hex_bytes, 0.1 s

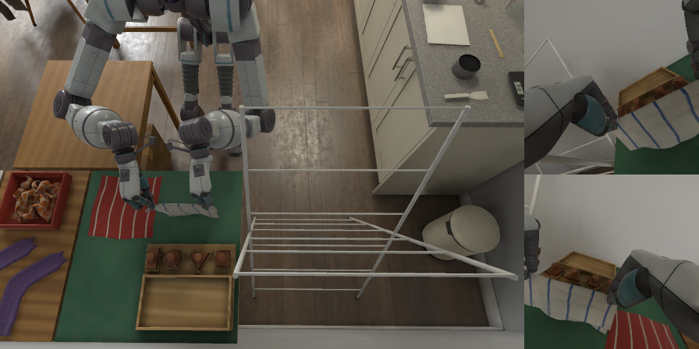R -392 1050 314, 25 92 -31, -11 -29 -95, 0, tips 16 48 154, 25 62 154, 9 56 79. L -199 1050 316, 12 91 -40, -14 41 90, 0, tips 19 -46 154, 26 -65 155, 9 -56 78. Base. Camera 1210, -1 93 37, 100 1 0

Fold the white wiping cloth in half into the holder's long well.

80E83F7A879F8267FAFFF80080080080080080080080080081B7BE7AD8847DB7D3FFF800800800800800800800800800800800800
